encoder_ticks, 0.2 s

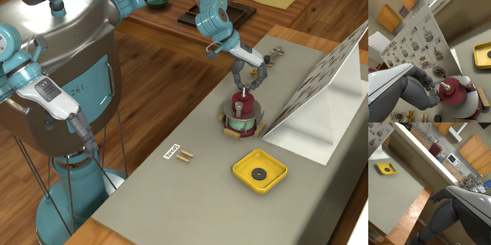R joints 141 69 -82 118 -85 98 -130, 433 -305 316, 0 0 -100, 100 0 0, 96, tips 15 -12 123, 21 106 124, 4 106 125. L joints 129 43 -112 111 71 -84 98, 560 233 139, 0 -1 -100, -86 -51 0, 23, tips 16 -26 124, 23 -62 125, 6 -66 125. Torso joints 221. Base. Camera 993 -702 944, -42 60 -68, 83 55 -3
3654,2833,1112,3395,1086,3167,567,96,15,-12,123,21,106,124,4,106,125,3518,2537,775,3306,2854,1087,3162,23,16,-26,124,23,-62,125,6,-66,125,221,0,0,2048

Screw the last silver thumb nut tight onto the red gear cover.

3652,2833,1110,3395,1085,3165,567,96,15,-12,123,21,106,124,4,106,125,3501,2418,766,3187,2946,929,3427,22,16,-26,124,23,-64,125,6,-66,125,222,0,0,2048
